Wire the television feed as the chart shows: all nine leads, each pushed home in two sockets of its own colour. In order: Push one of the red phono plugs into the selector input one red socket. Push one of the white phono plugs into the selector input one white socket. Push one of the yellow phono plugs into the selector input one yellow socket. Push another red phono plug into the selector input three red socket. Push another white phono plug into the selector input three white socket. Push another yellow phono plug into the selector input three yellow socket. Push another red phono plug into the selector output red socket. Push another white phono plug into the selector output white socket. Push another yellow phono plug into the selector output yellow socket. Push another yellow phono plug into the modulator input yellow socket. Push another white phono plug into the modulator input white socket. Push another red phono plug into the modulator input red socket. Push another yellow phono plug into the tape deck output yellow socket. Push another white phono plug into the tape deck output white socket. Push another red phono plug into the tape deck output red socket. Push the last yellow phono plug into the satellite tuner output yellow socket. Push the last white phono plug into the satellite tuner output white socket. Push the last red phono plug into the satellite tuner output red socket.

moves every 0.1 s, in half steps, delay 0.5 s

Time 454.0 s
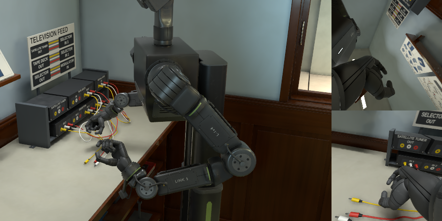C521 R425708693480584450410504543010t514523591i514556591m506536562r492534555l482534549e527655698 L449657559411459479501543410011t514477591i514444592m506463563r492466556l482467550e558659554

hold
hold
hold
hold
hold
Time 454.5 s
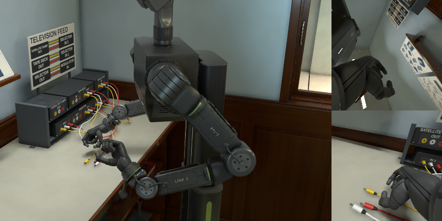C521 R424718683484584448404500529010t514523591i514556591m506536562r492534555l482534549e523657699 L449657559411459479501543410011t514477591i514444592m506463563r492466556l482467550e558659554

R498502499
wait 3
R492506480
R486512459
R480522440
R479528436
R482538447502500501500
